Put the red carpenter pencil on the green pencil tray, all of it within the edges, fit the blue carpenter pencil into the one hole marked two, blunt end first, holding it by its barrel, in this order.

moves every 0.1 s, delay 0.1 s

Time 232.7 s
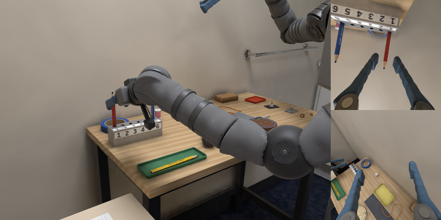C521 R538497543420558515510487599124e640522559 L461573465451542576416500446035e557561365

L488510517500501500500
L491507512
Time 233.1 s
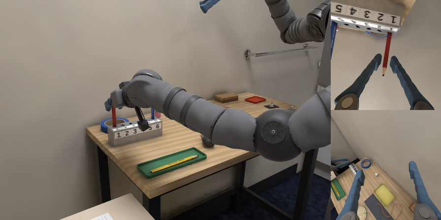C521 R538497543420558515510487599124e640522559 L458576470452542577415500447025e555556369

hold
L500500500500500500475
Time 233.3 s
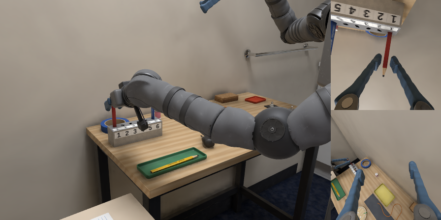C521 R538497543420558515509487599124e640522559 L458576470452542577415500447025e555556369

L500500500
hold
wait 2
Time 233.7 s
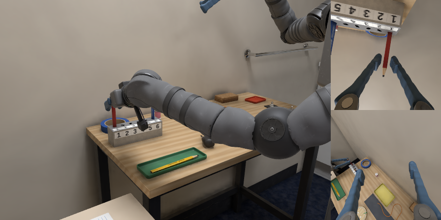C521 R538497543420557515509487599124e640522559 L458576470452542577415500447025e555556369

hold
hold
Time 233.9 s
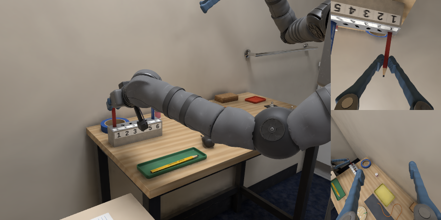C521 R538497543420557515509487599124e640522559 L458576470452542577415500447010e555556369

hold
L500491500
L500482500
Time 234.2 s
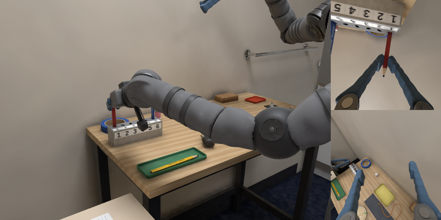C521 R538497543420557515509487599124e640522559 L458576470452542577415500447010e555556369

L500469500
L500462500
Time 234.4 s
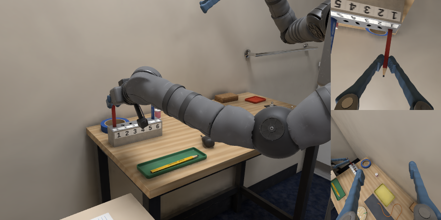C521 R538497543420557515509487599124e640522559 L458572470452542577415500447010e554556369

L500458500
L501459500499501500500
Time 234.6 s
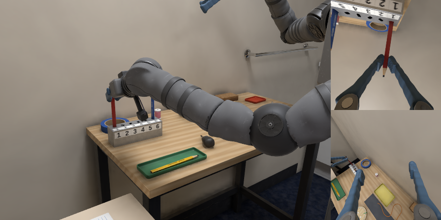C521 R538497543420557515509488599124e640522559 L458565470452542577415500447010e552552367

L506469498496503502500
L513480494491506504500
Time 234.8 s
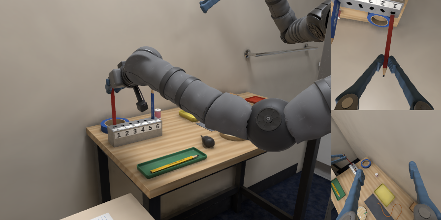C521 R538497543420557515509488599124e640522559 L458559470453543577415499448010e550550366

L521493490487509505500
L528503488483512506500
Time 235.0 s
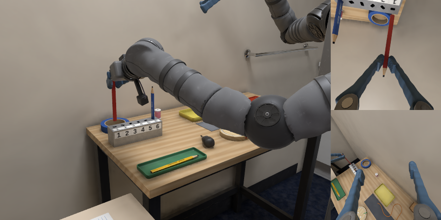C521 R538497543420557515509488599124e640522559 L461556469454546576413493451010e549548364

L531510486481514507500
L532514486480514507500
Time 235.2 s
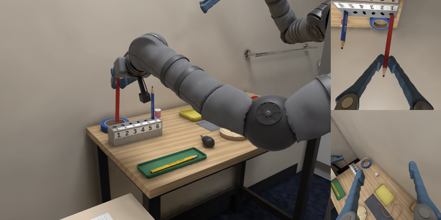C521 R538497543420557515509488599124e640522559 L464557467456551574411487456010e548548361

L532517485480514507500e494492479
L531517485480514507500
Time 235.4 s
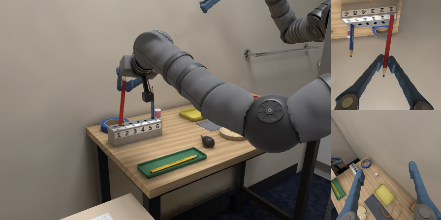C521 R538497543420557515509488599124e640522559 L469559465459557572409479465010e547546357

L531518486480514507500
L531519486480514507500
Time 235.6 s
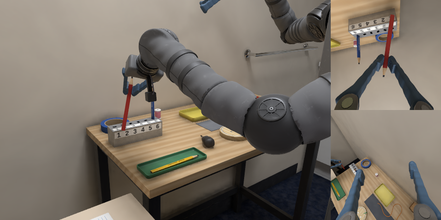C521 R538497543420557515509488599124e640522559 L476563462463564567407470477010e546545352

L530519486480514507500
L530520485480514507500
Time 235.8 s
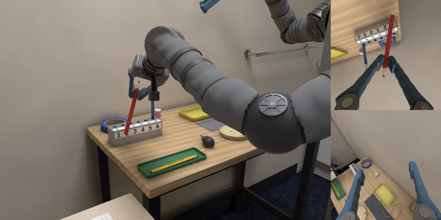C521 R538497543420557515509488599124e640522559 L481566460465570562407464488010e545542350

L529520485480514507500
L529521486480514507500
